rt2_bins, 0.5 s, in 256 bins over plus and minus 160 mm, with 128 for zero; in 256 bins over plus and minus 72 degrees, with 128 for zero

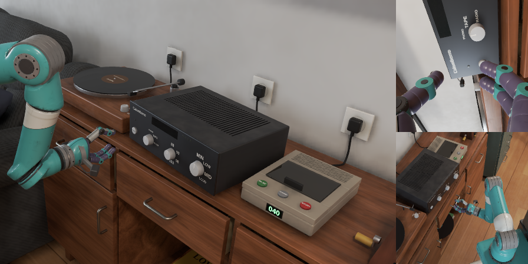R 185 -398 84, 71 -70 -2, 11 13 -99, 37, tips 0 -26 122, 10 25 123, -10 25 123. Camera -783 -546 603, 89 -8 -44, -4 -100 8

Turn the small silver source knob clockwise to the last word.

0 146 106 111 74 181 96 158 128 128 128 128 128 128 128 128 128
